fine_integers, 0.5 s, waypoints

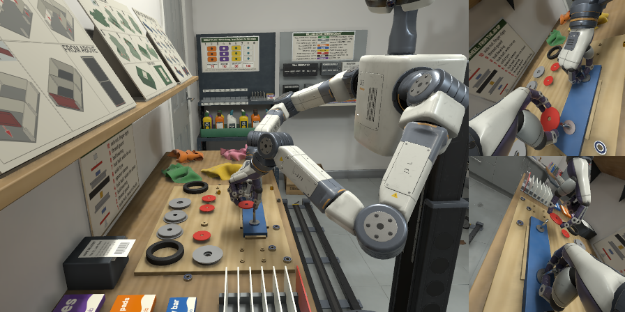R 473 -81 35, 3 8 -100, 45 89 8, 0, tips 17 35 106, 19 53 108, 7 45 62, -10 43 56, -22 42 51. L 496 68 99, 0 1 -100, -77 64 0, 43, tips 16 -19 124, 24 -77 125, 6 -77 125, -10 -43 56, -22 -42 51. Base. Camera 550 966 522, -2 -96 -29, -100 3 -2
47334,-8150,3477,7210,30440,1258,0,1742,3473,10614,1890,5277,10833,663,4538,6241,-1026,4299,5591,-2213,4230,5070,49560,6803,9920,-13356,28405,106,4344,1586,-1861,12420,2412,-7717,12512,593,-7693,12472,-987,-4303,5622,-2181,-4176,5103,0,0,0

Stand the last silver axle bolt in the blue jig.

47340,-8150,3373,7739,30298,1251,0,1741,3372,10613,1896,5378,10833,662,4457,6299,-1061,4247,5573,-2162,4188,5100,47532,6745,9302,-13396,28485,89,2864,1715,-2965,12282,2347,-7125,12445,595,-7253,12374,-997,-4327,5612,-2120,-4092,5165,0,-11,1
